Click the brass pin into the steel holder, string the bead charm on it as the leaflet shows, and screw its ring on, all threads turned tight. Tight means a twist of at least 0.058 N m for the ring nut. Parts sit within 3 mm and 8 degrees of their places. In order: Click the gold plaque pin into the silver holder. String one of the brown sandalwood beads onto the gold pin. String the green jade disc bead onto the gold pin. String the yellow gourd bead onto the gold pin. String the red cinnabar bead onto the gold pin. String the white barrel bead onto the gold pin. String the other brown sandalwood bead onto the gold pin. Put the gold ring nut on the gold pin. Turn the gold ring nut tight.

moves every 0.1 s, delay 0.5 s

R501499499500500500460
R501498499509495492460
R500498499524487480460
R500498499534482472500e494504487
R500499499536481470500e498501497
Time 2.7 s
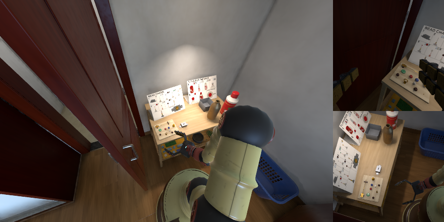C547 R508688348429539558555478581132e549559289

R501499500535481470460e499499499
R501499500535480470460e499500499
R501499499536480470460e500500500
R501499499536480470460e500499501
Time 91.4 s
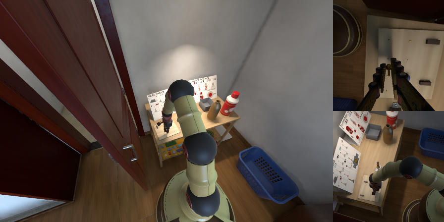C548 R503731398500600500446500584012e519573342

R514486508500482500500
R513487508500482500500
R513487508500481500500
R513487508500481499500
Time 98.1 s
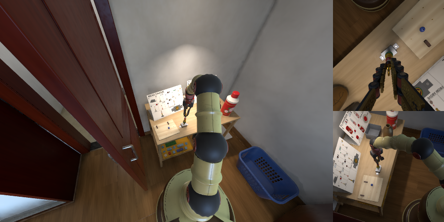C548 R548704426500600500413501549012e543569343

R500498498501552500500
R500498498501552500500
R499498498501552500500
R499498499500552500500
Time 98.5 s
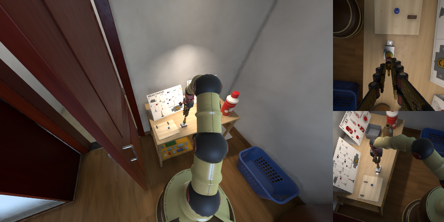C548 R547704426500600499471501596012e543569343

R499498499500551500500
R499498499500551500500
R499498498501548500500
R499498498500531500500
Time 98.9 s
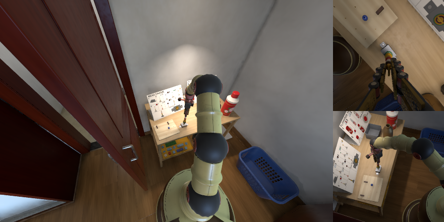C548 R547704426500600500545500589012e543569343

R500498498500512500500
R500498499
hold
R500498499500500499522
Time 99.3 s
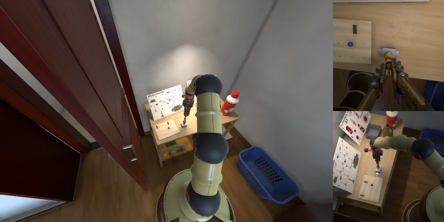C548 R547704426500600500594500534012e543569343

hold
hold
hold
hold
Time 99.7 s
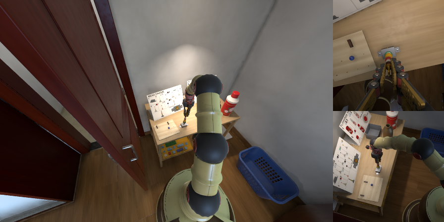C548 R547704426500600500599500516012e543569343

hold
hold
hold
R499499498500496500500
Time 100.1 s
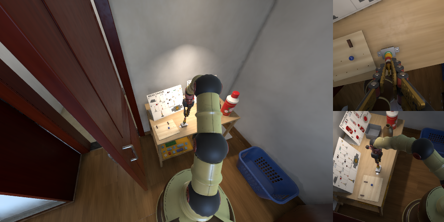C548 R547704426501600499599500516015e543569343

R499499498500477500500
R499498499500456500500
R500497499500446500500
R500498499500444500500
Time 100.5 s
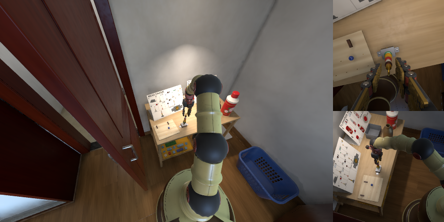C548 R547704426501600499599499516034e543569343

R500498498500443501500
R500498499500443501500
R500498499500444500500
R499498498500444500500
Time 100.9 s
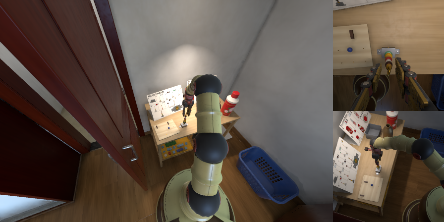C548 R547704426501600500583500556034e543569343

R499498498500444500500
R500498499500444500500
R500498499500444500500
R500498499500444500500
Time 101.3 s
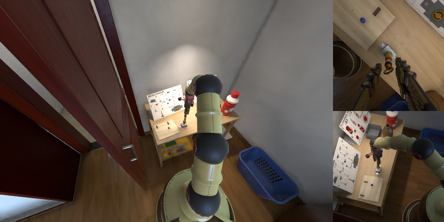C548 R547704426500600500514500599034e543569343

R499498498500443500500
R499498498500443500500
R499498499500444500500
R500498499500444500500
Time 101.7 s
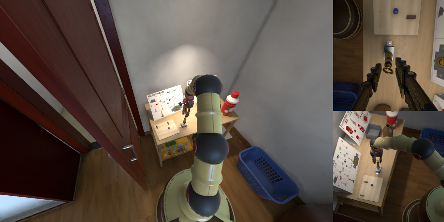C548 R547704426500600500437500578034e543569343

R500498499500444500500
R500498499500444500500
R500498499500444500500
R499498498500443500500
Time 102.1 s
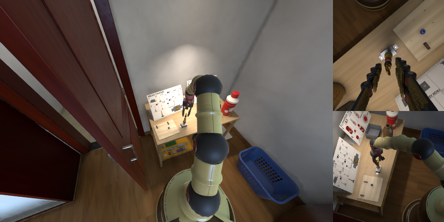C548 R547704425500600499400500505034e543570343

R499498498501443500500
R499498499501444500500
R500498499500444500500
R500498499500444500500
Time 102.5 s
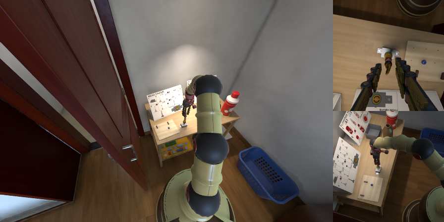C548 R547704426500600499429499430034e543570343

R500498499500444500500
R499498498500444500500
R499498498500443500500
R500498498500447500500
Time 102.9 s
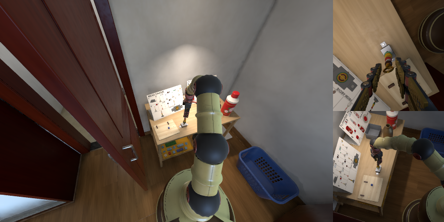C548 R547704426500600500504500400034e543570343

R500498499500467500500
R500498499500488500500
hold
R499498498
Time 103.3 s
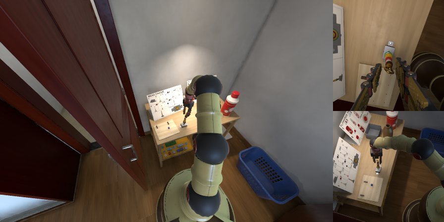C548 R547704426500600499577499436034e543570343

hold
hold
Re499499505
R499498498
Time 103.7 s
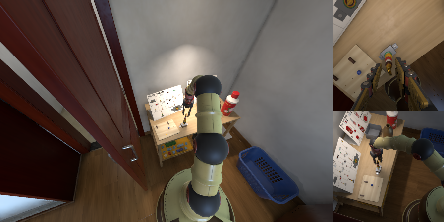C548 R547704426500600499596499471034e543570343

hold
hold
hold
R500498499500500500466
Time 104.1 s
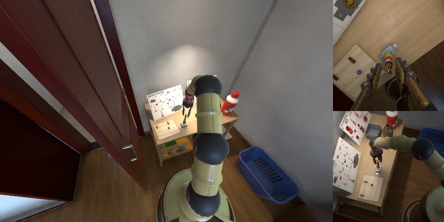C548 R547704426500600499596499471034e543570343

hold
hold
hold
hold
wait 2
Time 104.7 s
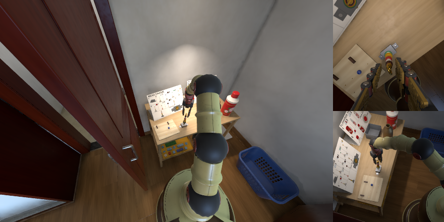C548 R547704426500600499596499471034e543569343

hold
hold
hold
R500498498501512500500
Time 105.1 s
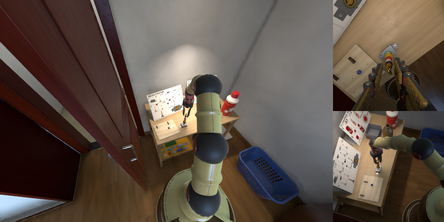C548 R547704426500600499596499471020e543569343

R500498498501534500500
R499498498500551500500
R499498499500556499500
R499498499500556499500
